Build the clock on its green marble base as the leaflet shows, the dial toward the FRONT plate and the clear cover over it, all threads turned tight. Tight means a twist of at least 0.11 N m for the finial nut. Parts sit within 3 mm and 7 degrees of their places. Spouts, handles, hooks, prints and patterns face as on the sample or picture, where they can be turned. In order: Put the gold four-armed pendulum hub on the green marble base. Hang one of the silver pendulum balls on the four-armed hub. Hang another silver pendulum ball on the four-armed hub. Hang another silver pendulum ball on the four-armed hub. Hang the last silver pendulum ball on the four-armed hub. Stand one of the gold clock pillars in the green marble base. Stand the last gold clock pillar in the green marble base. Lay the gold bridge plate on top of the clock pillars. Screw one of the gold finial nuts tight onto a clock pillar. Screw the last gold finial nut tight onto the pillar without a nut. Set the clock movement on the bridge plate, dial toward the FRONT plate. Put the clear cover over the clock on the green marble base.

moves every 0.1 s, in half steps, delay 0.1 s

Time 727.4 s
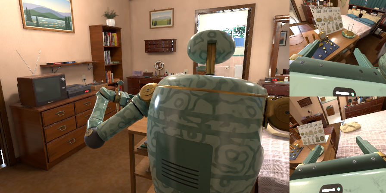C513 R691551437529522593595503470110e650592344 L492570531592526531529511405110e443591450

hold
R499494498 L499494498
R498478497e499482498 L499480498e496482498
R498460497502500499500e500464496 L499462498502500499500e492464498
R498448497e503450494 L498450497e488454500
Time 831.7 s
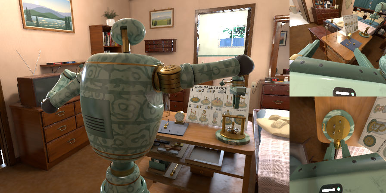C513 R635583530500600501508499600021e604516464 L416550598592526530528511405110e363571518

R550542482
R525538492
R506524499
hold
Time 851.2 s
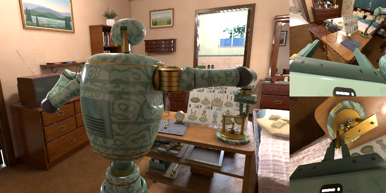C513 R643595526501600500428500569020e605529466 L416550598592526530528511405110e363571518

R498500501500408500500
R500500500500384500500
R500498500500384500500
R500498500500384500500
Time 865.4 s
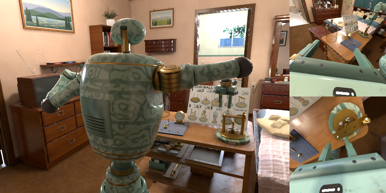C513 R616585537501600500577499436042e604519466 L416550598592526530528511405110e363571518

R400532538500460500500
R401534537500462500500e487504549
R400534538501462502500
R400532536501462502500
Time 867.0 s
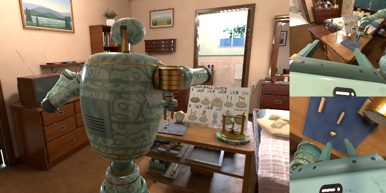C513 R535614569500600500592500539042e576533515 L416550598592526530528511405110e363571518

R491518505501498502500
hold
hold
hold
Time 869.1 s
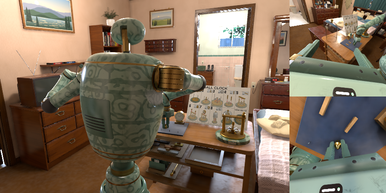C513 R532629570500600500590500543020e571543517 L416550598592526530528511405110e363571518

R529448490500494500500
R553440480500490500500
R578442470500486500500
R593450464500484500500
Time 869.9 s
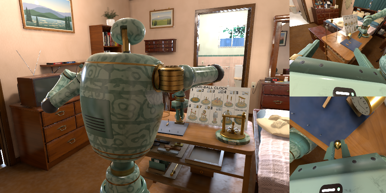C513 R557610561500600502582499557020e590528501 L416550598592526530528511405110e363571518

R601460463499482498500
R600460464500482500500
R600460462500482500500
R600460462499484498500
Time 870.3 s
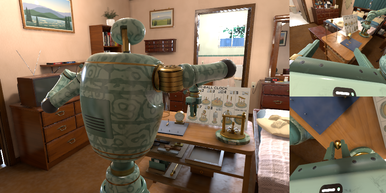C513 R578602553500600501574499567020e598521487 L416550598592526530528511405110e363571518

R601460463499484498500
R600460464500482500500
R600462462500482500500
R595468465499484498500
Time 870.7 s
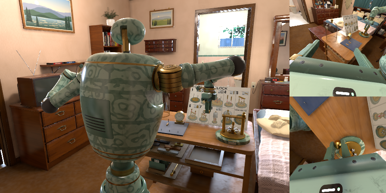C513 R599594545500600501565499576020e602517475 L416550598592526530528511405110e363571518

R587478467499486498500
R567492476499490498500
R540508486500494500500
R518512492
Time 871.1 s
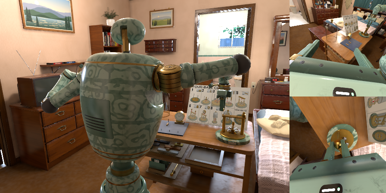C513 R617589538500600501557499582020e603516469 L416550598592526530528511405110e363571518

R505508497
hold
hold
R500498500
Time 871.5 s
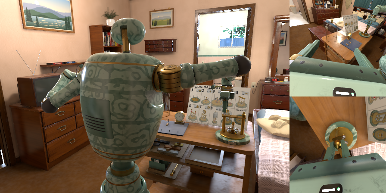C513 R619591537500600501556499583020e603517468 L416550598592526530528511405110e363571518

hold
R498500501499500498500
R498504501
R498508501
R499512498
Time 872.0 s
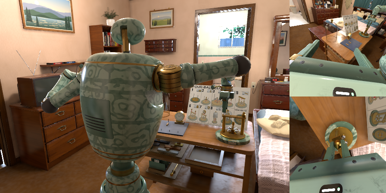C513 R619592537501600501556499583020e603517469 L416550598592526530528511405110e363571518

R499512498
R499514498
R499518498
R500500500
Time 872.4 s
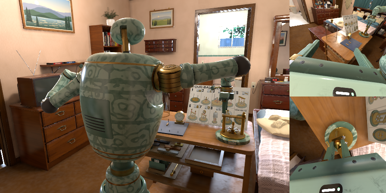C513 R619593537501600501556498583020e603518469 L416550598592526530528511405110e363571518

hold
hold
hold
hold
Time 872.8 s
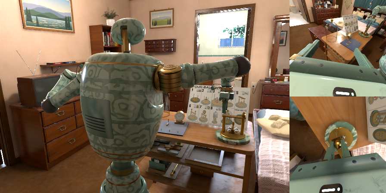C513 R619593538501600500556499583020e603518469 L416551598592526530528511405110e363571518

hold
R499498498
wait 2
R499502498
R499508498
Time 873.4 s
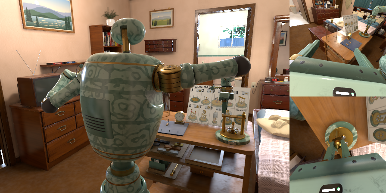C513 R619593537501600500556499583020e603518469 L416550598592526530528511405110e363571518

R499512498
R500514500
R501510502
R498502501
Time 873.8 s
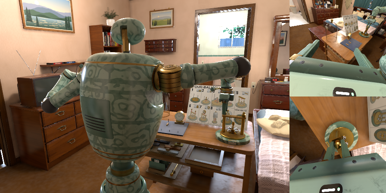C513 R619595537501600500557499582020e603519469 L416550598592526530528511405110e363571518

hold
hold
R499500503501544502500
R499500503501590502500
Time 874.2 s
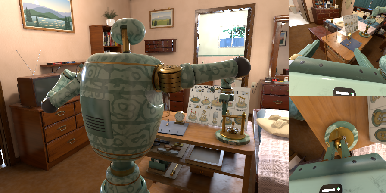C513 R619595537501600500558499581020e603519469 L416550598592526530528511405110e363571518

R499500503502614499500
R498500501500616500500
R498500501500616500500
R498500501502616499500
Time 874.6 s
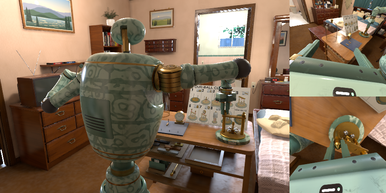C513 R619595537501600500599499516020e604520469 L416550598592526530528511405110e363571518

R498500501502616499500
R498500501500616500500
R498500501500616500500e500502500
R498500501502616499500
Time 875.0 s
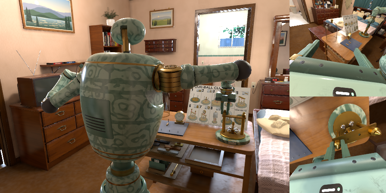C513 R620595537501600500579500438020e604522468 L416550598592526530528511405110e363571518

R498500501500614500500
R498500501500616500500
R497500502502616499500
R497500502500612500500
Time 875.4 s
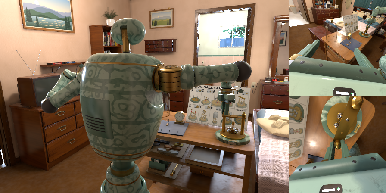C513 R620595537501600500509500400020e604523468 L416550598592526530528511405110e363571518

R497500502500586500500
R497500502501558502500
R498500504501542502500
R498500504500538500500
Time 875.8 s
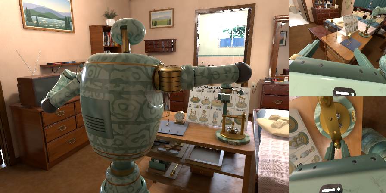C513 R620595537501600500455500410020e604525467 L416550598592526530528511405110e363571518

R498500504502538499500
R498500504502540499500
R498500504500540500500
R498500504503538501500
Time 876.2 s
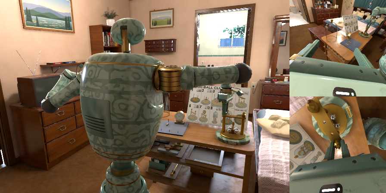C513 R620595537501600500433501426020e604525467 L416550598592526530528511405110e363571518

R498500504503538501500
R498500504500538500500
R498500504500538500500
R498500504502544499500e500498500
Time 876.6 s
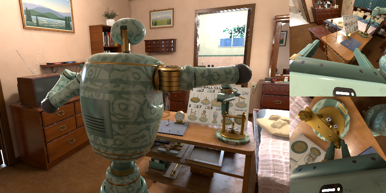C513 R619595537501600500415501447020e604526467 L416550598592526530528511405110e363571518

R498500504502570499500
R498500504502596499500
R498500504502612499500
R498500504502608499500
